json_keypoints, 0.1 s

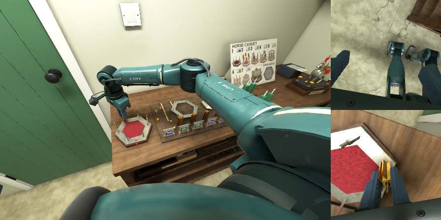R 552 -61 67, 1 -1 -100, 93 36 0, 16. L 304 263 233, 1 0 -100, 0 -100 0, 110. Base. Head -29 43. Camera 101 -41 486, 63 -36 -69, -49 -87 0
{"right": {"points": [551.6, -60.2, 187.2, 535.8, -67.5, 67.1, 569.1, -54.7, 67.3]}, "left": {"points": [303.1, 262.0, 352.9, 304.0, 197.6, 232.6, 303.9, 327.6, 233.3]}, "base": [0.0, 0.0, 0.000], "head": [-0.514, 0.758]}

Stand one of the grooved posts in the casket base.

{"right": {"points": [551.6, -60.2, 184.3, 543.1, -64.7, 64.3, 561.8, -57.5, 64.4]}, "left": {"points": [303.0, 262.0, 353.0, 303.9, 197.6, 232.7, 303.8, 327.6, 233.3]}, "base": [-0.2, -0.2, 0.000]}
